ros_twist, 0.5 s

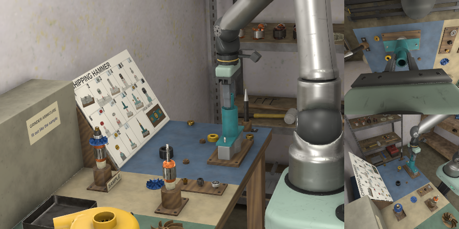R 336 -227 175, 0 0 -100, 0 100 0, 30. Camera -136 1357 757, 36 -86 -35, -93 -36 -7

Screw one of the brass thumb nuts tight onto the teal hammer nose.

twist: {linear: {x: 0.003, y: -0.003, z: 0.055}, angular: {x: 0.00, y: 0.00, z: 0.02}}
gripper: {position: 0.043}
